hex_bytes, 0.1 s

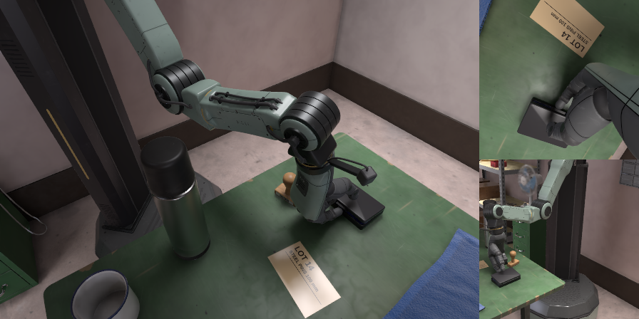R 190 512 390, 71 62 33, -57 78 -24, 16, tips 20 32 148, 20 80 150, 8 53 90, -13 48 80. Camera 550, -4 69 72, 100 6 0

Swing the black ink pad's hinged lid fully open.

7F07B77DB7FC8447FDDC5800800800800800800800800800800800800
